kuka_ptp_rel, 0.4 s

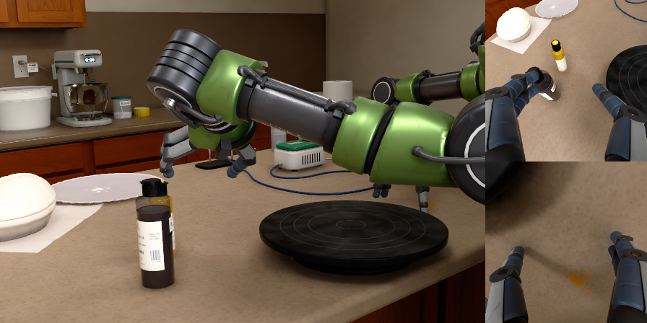R joints 3 32 49 10 -116 10, 599 -222 29, 9 6 -99, 97 -24 7, 126, tips 0 -75 146, 12 74 147, -12 74 147. L joints 30 2 107 56 -104 31, 562 309 195, 77 -18 -61, -37 -91 -19, 82, tips 0 50 146, 12 -49 147, -12 -49 147. Torso joints 816. Camera -145 758 372, 79 -58 -20, -60 -80 -4

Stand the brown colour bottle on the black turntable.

L: PTP_REL {A1 6.06, A2 1.09, A3 -3.81, A4 3.92, A5 2.57, A6 6.12}
L: GRIP(82.4)
